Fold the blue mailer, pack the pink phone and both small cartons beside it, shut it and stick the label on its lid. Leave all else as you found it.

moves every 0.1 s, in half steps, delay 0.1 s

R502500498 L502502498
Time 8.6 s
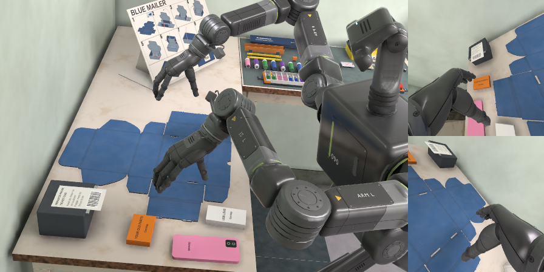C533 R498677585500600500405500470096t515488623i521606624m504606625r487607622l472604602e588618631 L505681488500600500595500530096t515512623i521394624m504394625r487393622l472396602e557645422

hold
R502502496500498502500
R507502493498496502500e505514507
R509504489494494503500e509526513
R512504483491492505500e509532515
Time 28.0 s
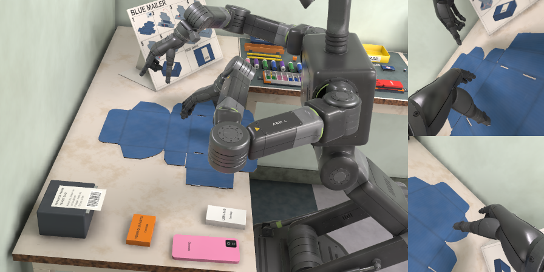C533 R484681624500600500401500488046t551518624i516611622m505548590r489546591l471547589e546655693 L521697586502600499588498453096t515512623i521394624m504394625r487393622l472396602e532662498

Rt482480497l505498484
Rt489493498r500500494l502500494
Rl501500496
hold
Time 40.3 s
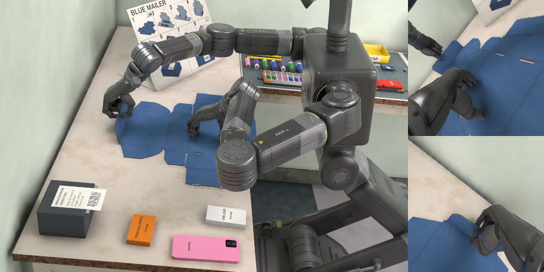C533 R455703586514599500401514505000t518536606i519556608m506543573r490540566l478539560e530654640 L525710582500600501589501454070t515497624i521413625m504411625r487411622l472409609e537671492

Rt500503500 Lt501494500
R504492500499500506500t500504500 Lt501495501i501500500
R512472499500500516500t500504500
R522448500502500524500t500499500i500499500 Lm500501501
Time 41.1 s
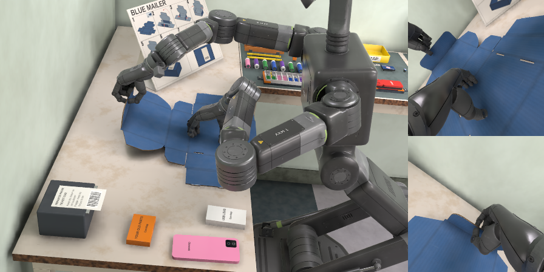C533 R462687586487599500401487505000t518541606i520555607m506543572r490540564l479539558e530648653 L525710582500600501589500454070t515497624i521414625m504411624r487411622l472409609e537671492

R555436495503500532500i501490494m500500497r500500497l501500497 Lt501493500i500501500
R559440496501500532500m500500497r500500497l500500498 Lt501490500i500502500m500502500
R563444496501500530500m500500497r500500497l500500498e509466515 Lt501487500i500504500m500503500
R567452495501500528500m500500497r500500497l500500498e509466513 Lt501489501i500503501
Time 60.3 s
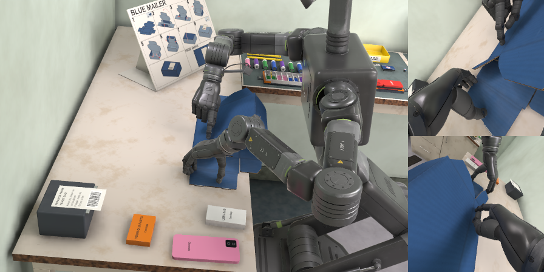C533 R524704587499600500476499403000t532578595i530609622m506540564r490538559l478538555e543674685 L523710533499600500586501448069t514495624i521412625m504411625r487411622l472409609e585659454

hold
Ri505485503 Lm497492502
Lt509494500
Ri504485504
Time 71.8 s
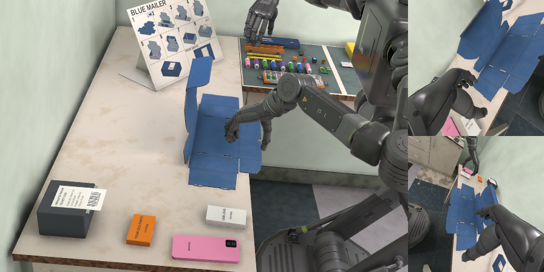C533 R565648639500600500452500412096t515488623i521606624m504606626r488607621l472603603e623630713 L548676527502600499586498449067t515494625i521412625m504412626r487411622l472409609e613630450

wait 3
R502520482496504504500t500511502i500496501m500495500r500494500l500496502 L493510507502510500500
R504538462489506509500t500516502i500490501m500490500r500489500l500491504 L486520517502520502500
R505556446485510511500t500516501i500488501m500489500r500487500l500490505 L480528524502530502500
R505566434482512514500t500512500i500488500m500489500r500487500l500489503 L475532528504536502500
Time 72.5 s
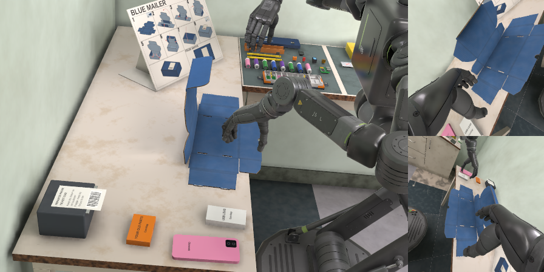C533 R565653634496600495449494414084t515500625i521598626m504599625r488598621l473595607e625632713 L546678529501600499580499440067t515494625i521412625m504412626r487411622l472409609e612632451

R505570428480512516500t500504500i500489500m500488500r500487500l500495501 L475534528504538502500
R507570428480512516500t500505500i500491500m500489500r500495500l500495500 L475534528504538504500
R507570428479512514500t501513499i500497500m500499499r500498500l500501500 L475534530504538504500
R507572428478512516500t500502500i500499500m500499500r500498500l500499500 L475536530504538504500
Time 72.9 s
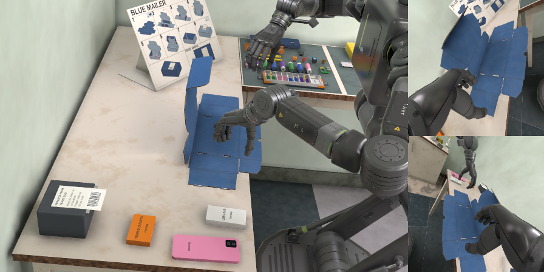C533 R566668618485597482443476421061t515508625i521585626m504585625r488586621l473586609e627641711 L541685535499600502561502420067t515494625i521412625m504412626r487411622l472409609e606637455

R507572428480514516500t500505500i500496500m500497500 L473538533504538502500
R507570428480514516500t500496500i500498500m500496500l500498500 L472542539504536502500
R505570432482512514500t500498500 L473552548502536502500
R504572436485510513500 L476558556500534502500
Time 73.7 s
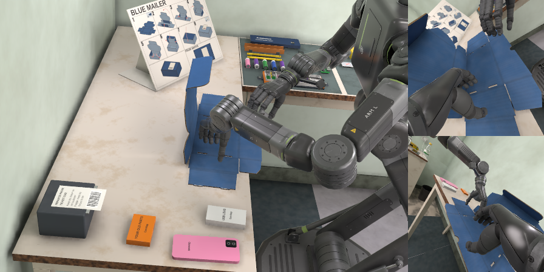C533 R567697590465587464439450438057t515511624i521583626m504583625r488584621l473585609e641677688 L530704556500600503516503401067t515494625i521412625m504412626r487411622l472409609e588652476

R500530484 L496516556494508501500
L499520548492506501500
R500502500 L499526532494504499500
L499530514e492504517
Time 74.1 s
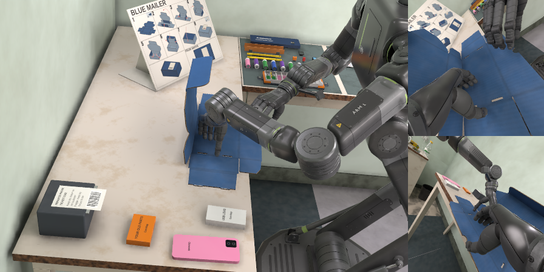C533 R567703587465587464439450438057t515511624i521583626m504583625r488584621l473585609e643681683 L530708568500600498510498400067t515494625i521412625m504412626r487411622l472409609e581655487

L502534504498500500500
L502536500
L502538496m499497501
R496502502 L503538494i500497501m499495501
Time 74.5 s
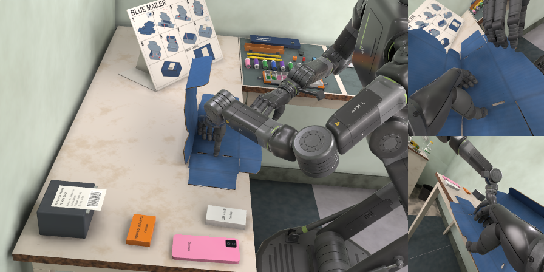C533 R568702586465587465439450438057t515511624i521583626m504583625r488584621l473585609e643681683 L529710570499600500509500400065t515495624i521415624m505416624r487411622l472409609e580656489

Li500496501m499494501
Lm499493502
Lt499499500i500495501m499493502
Li499494501
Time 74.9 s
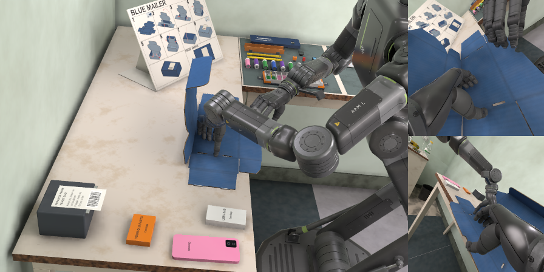C533 R567702587465587464439450438057t515511624i521583626m504583625r488584621l473585609e643681683 L529710570500600500509500400066t516495624i521415625m504414625r487411622l472409609e580656489

R496504502 L505538494m499493502
R496504504 Lt498499500i499493501
Lm499492501
Lt498500500i499492500
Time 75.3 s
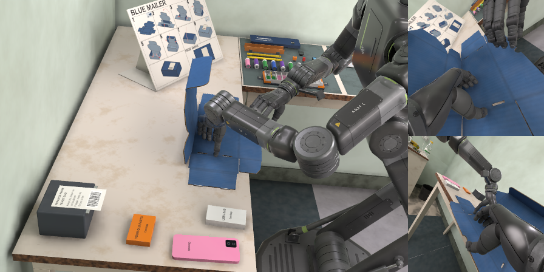C533 R567702587465587465439450438057t515511624i521583626m504583625r488584621l473585609e643681683 L529710569499600501509501400065t516494624i521414626m504413625r487411622l472409609e581656489

R496502502
Li499491499
Re489494509
Re470482523 Lm500496501
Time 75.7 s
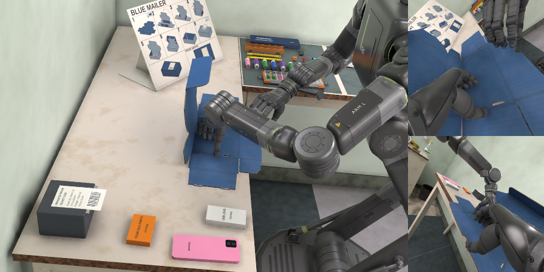C533 R567702587465587465439450438057t515511624i521583626m504583625r488584621l473585609e643680683 L529710569500600501509501400067t515494624i521414626m503410625r487411622l472409609e581656489

Re457472532 Li499490499
Re451466531 Lm501497501
Re451464529 Lt498501500
Re451464525 Li500492499
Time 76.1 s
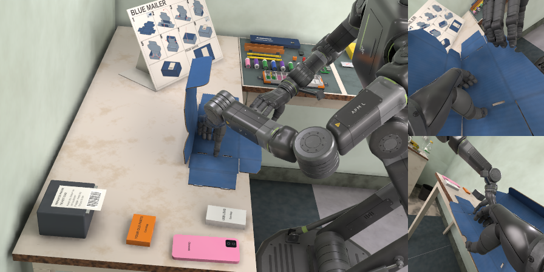C533 R567702587465587465439450438057t515511624i521583626m504583625r488584621l473585609e635675689 L529710570499600500509500400071t516495624i520408625m504411625r487411622l472409609e581656489

Re452464521 L505538492492500497500i501498499
Re450462519 Lt497498500i501499500
Re448460515 Li500502500
Re455464512 Li500503501m500496503
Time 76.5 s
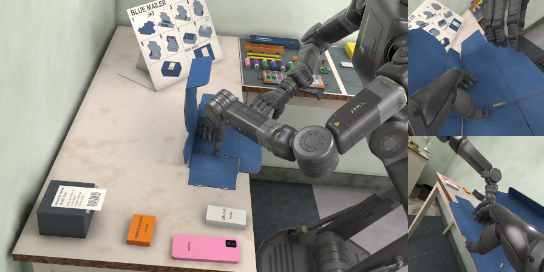C533 R567702587465587465439450438057t515511624i521583626m504583625r488584621l473585609e625668693 L529710570499600499510499400073t516496624i521405625m504412624r487411622l472409609e580656489

Li500505500
Lt497497500i501506500
Li501507500
Lt496496500i501506501m499495504
Li500506501
R496514500 Lt496495500i500507501
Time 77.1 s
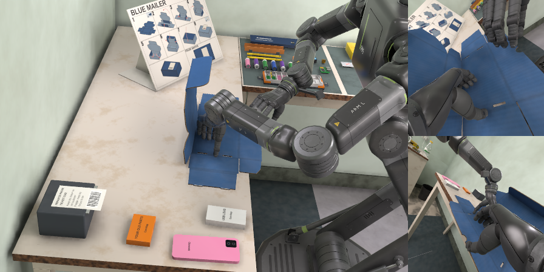C533 R567702587465587464439450438057t515511624i521583626m504583625r488584621l473585609e619663695 L529710570499600500510500401071t515497624i521408625m504412624r487411622l472409609e580656489

R496534500
R492546501 Lt499495500
R488546503 Lm500494503
R482530502 Li500505500
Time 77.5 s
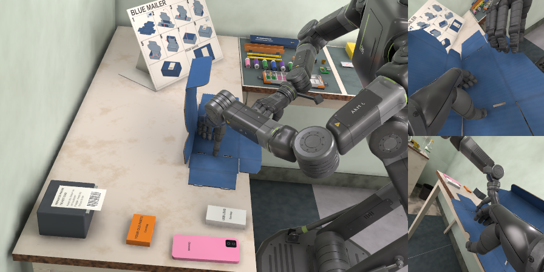C533 R567708587465587464439450438057t515511624i521583626m504583625r488584621l473585609e621665694 L529710570499600500510501400068t513495624i521412625m504413625r487411622l472409609e581656489

R476504502
R476480502500504500500 Lt500496501m499494503
R482466502500510500500e480486504 Lm499493503
R481460504500518498500e482490498 Lt501497501i499503501
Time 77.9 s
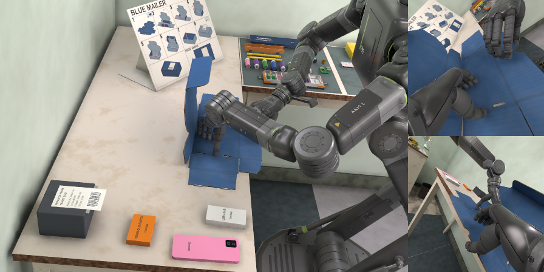C533 R563709587465587465439450439058t516509624i521583626m504583625r488584621l473585609e620666693 L529710570499600500510501400066t513494624i521413625m504412625r487411622l472409609e581656489

R473460505502526498500t497503500 Li499501501
R465460505504530496500t496505500 Lt501498500
R459464506507532493500t495507500 Li499500500
R453472507507532489500t495509500 Lt502499500
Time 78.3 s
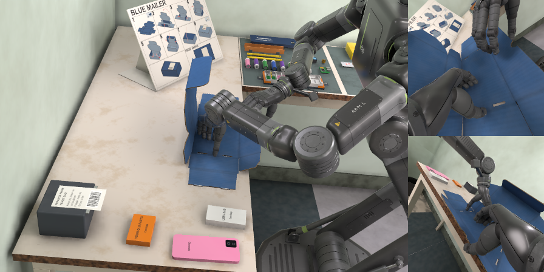C533 R559701588461588472428452450063t518505624i521583626m504583625r488584621l473585609e616666691 L529710570498600500509501400065t513493625i521414626m504412626r487411622l472409609e581656489

R449480509510534485500t495510500 Li500499500
R447486509510534483500t495511500
R449494509508532481500t496510499 Lt503499500i500498500
R449500511508530479500t497510499e450498457 Lt503500500m500494502
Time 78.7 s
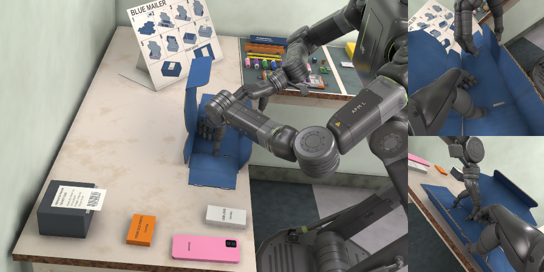C533 R550696590465593486413463467060t515507625i521583626m504583625r488584621l473585609e608668682 L529710570498600500509501400065t514493625i521414626m504412626r487411622l472409609e581656489

R447506511508528477500t497510499e450492457
R447510511506524477500 Li500497500
R447516511505520474500t498507500 Lt503501500i500497500
R451522509505516474500 Li499497499
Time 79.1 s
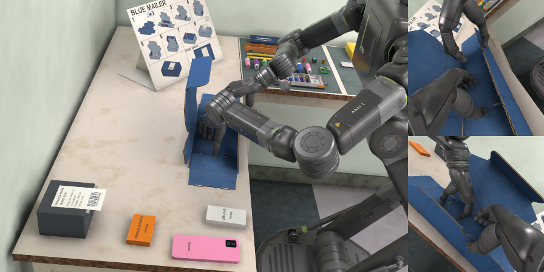C533 R541696592480598496403479484056t514512624i521583626m504583625r488584621l473585609e598667673 L529710570498600501509501400065t514493624i521414626m504411626r487411622l472409609e581656489

R457524506504508478500 Lt503502500
R480514504503500486500 Li499496499
R518498500500496498500t499506500 Lt503502500i500499500m499494502
R543490496499488506500t499505500 Li501501501
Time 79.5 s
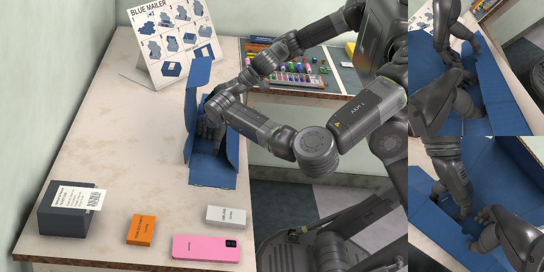C533 R535700593495600500401495490055t514512624i521583626m504583625r488584621l473585609e593666668 L529710570498600500509500400068t515494624i520411625m505412625r487411622l472409609e580656489

R549494493499476506500t500503500 Lt503502500
R547504489500468504500t500501500e515494534
R546512486500464502500t500499500 Li501502500m498494502
R537514490500466500500t501499500
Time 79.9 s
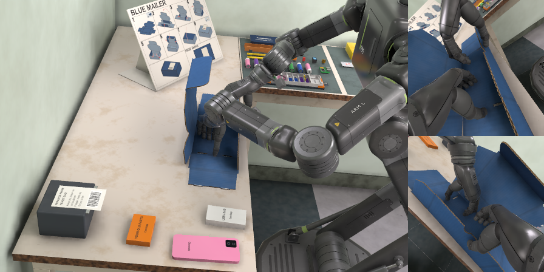C533 R545698591492600498404491475052t513515624i521583626m504583625r488584621l473585609e597666673 L529710570498600500509500400068t515494624i521410626m505412625r487411622l472409609e580656489

R531514491500472498500t501498500 Li501503500m498493502
R521512494500482498500t501498500
R508508497t501497500
R500504498498498500500 Li501503500
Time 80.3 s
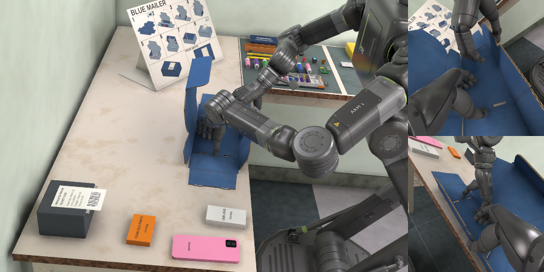C533 R552700589492600497411491456054t514514624i521583626m504583625r488584621l473585609e599665678 L529710570499600500509500400068t515495624i521411625m505412625r487411622l472409609e580656489

Rt500498500 Li501503500m497493502
hold
R499502512502504496500t500496500i500503500m500503500r500503500l500503500
R505504533505510490500 Li501503501m497492503
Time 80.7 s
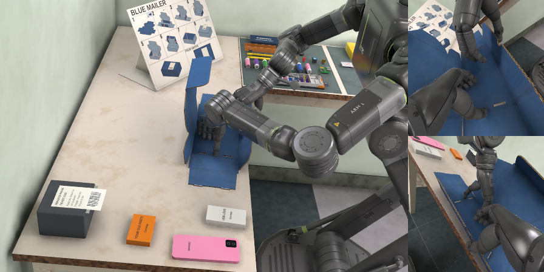C533 R552700589492600496411491455056t515511624i521583626m504583625r488584621l473585609e599665678 L529710570499600500509500400068t515495624i521411625m504412625r487411622l472409609e580656489

R507506551506516484500
R506508563508520481500
R492512556508520479500
R473516533506516482500 Lt502501501i501503500
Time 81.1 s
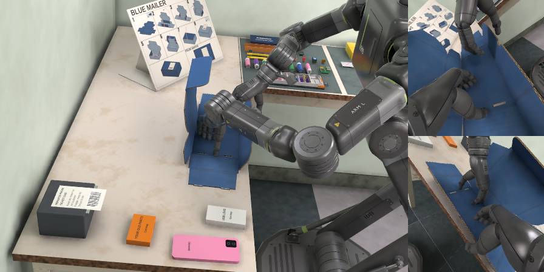C533 R554701599502600501406502465062t515508624i521585626m504586625r488586621l473588609e601663682 L529710570499600501509501400068t516495624i521412626m504412625r487411622l472409609e580656489

R460522516505510486500
R461528506503504490500e481494486 Li501503500m498491502
R470534503503502494500
R480536502
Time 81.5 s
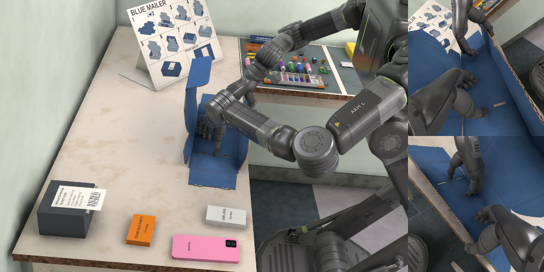C533 R548704604513599503405513473064t515506624i521586626m504586625r488586621l473588609e598662681 L529710570499600500509500400068t515495625i521412625m504412625r487411622l472409609e580656489

R490536499
R496534500t500502500 Li500502500
R500536502t500502500i500503500
Ri500505500 Lt502501499m498491502
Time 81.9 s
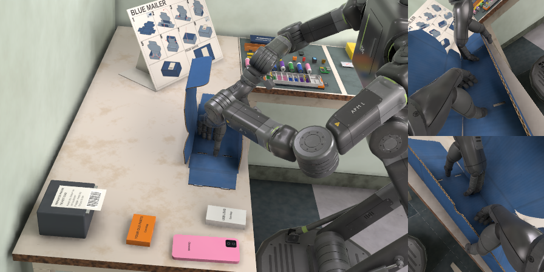C533 R545709604512599503404512473062t515506624i521582625m504585625r488587621l473588609e598663679 L529710570498600500509500400067t515494625i521412625m504412625r487411622l472409609e580656489

R504534504t500502500i500507500m500503501 L503526492
Ri500508501 L503502490
Ri500510501m500505501 L502484480494496495500t499500500m500492502
Ri501511501m501506502 L500476464500492498500i500499500
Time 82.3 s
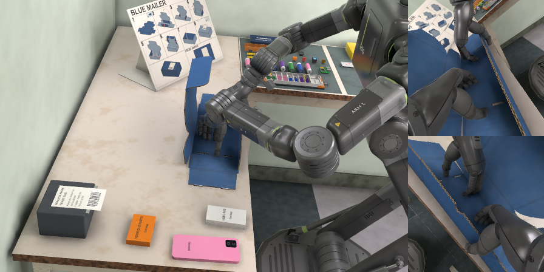C533 R545709604510600502404510473059t515508624i521580624m504583624r488587621l473588609e599663680 L530709569499600499509499400069t517495624i521414625m502408626r487411622l472409609e580656489

Ri501513501m501507502 L498474440508486501500t498499500i500498500m502505499
Rt500501501i501514501 L500480420512482501500m501508498
Ri500515501m500508502 L503486412514476503500
Ri500516500m500508502 L506492416516470506500
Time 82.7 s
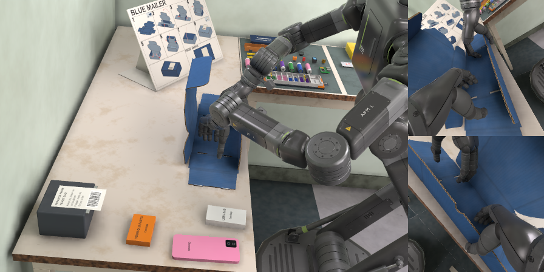C533 R545709604510600502404510473058t515508624i521580625m504583625r488587621l473588609e599663680 L530704557499600503519503402069t515495624i521413625m504408626r487411622l472409609e587653478

Ri500517500m500508502 L511496425516466506500
Ri501518500m500509502 L513498431514464505500e569472434
Ri501519499 L512498435514464505500
Ri501520498 L512500435514464505500
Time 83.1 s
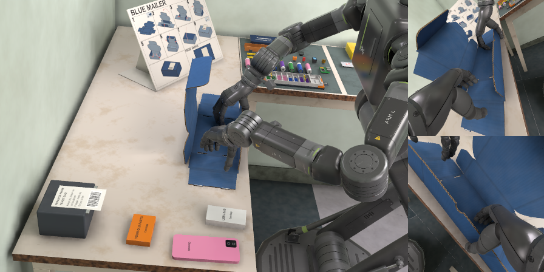C533 R545709604509600502404510473059t515508625i521581626m504584625r488587621l473588609e599663680 L533701541492599513541515410068t515494624i521412625m504411625r487411622l472409609e602649462

Rt500500499i501521498m500509501 L512500441512468505500
Ri501521498 L509500453510474503500
Ri501520498 L505502470506484503500
Rm500509501 L499504488502492500500
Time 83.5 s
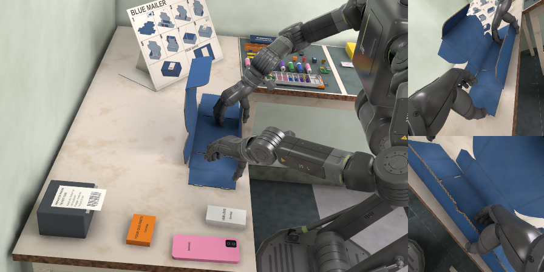C533 R545709604509600502404509473062t515508624i521585626m504586625r488587621l473588609e599663680 L536700529484597519560525424068t515494624i521412625m504411625r487411622l472409609e614642453

hold
Rt499500500i501518497
hold
hold
